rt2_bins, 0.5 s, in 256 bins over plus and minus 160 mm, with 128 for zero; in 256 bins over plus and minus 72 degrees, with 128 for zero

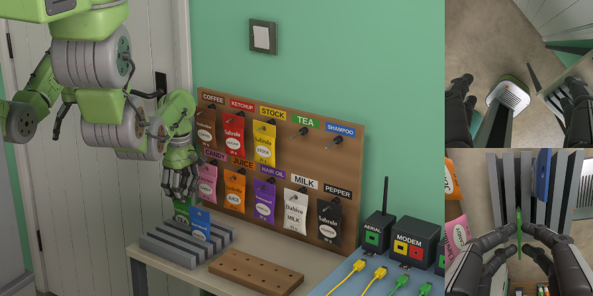R 568 -6 120, 0 0 -100, -99 11 0, 5, tips 18 -10 147, 18 11 147, -18 12 147, -18 -10 147. L 516 275 266, 0 0 -100, 63 -78 0, 126, tips 18 74 147, 18 -74 147, -18 -74 147, -18 74 147. Base. Camera -792 -1027 1011, 76 50 -41, 54 -84 -3

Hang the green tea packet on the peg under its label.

0 128 128 137 128 128 128 255 128 135 126 128 120 125 128 120 125 128 136 125 128 128 128 128 128 128 0 128 128 128 128 128 128 128 128 128 128 128 128 128 128 128
